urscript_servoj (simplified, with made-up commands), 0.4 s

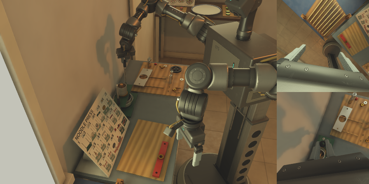R joints 123 44 -140 103 -80 -1 49, 497 -515 312, 2 -45 -90, -100 -2 -1, 18. L joints -39 142 44 94 -78 37 134, 517 391 472, 0 0 -100, 0 -100 0, 110. Torso joints 832. Base. Camera 831 888 1168, -22 -76 -61, -95 31 -4
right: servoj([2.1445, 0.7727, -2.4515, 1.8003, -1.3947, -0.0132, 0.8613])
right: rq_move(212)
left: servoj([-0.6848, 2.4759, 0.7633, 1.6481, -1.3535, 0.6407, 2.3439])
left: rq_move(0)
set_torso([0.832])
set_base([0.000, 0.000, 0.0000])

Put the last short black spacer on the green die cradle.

right: servoj([2.1443, 0.7896, -2.4589, 1.7820, -1.3897, -0.0223, 0.8306])
right: rq_move(255)
set_base([0.000, 0.000, 0.0001])
